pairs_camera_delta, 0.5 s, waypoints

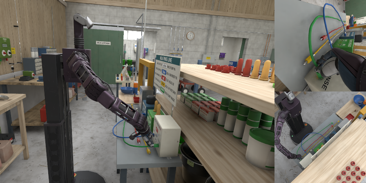R 79 306 941, 55 83 10, -19 1 98, 1, tips 15 32 104, 22 44 106, 5 47 104, -8 35 48, -18 35 43. Base. Camera 1431, 6 -97 -24

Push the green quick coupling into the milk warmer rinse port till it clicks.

position x=+0 y=+1 z=+0 rotation rx=+0.0 ry=+0.1 rz=-0.2 grip=+11 thumb thumb_x=-2 thumb_y=-12 thumb_z=+1 index index_x=-1 index_y=+15 index_z=+0 middle middle_x=+0 middle_y=+12 middle_z=+1 ring ring_x=-1 ring_y=+0 ring_z=+4 little little_x=+1 little_y=-2 little_z=+5 | base forward=+0 left=+0 turn_left=+0.0
